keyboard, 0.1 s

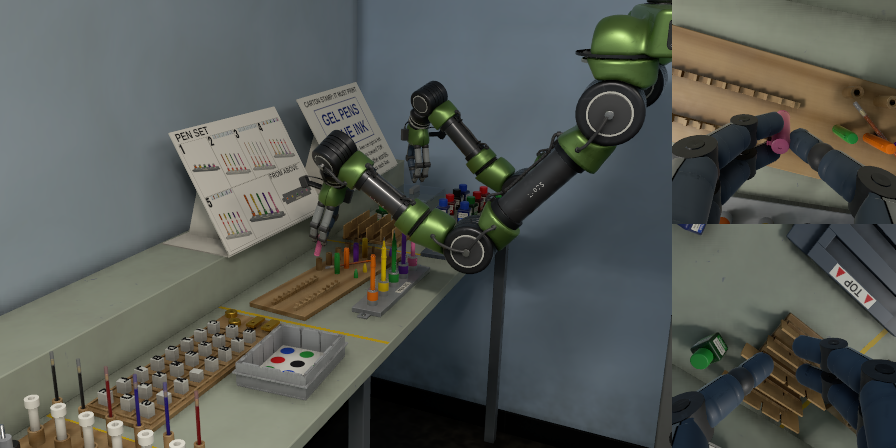R 221 522 2109, 0 100 0, 30 0 -95, 14, tips 0 -16 146, 12 15 147, -12 16 147. L -35 565 1702, -25 96 10, 37 0 93, 3, tips 0 12 145, 12 -9 147, -12 -9 147. Base. Camera 1545, 0 30 95, 100 0 0

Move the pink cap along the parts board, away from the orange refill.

L> a12 f9 s19 k1 q1 l3 x3
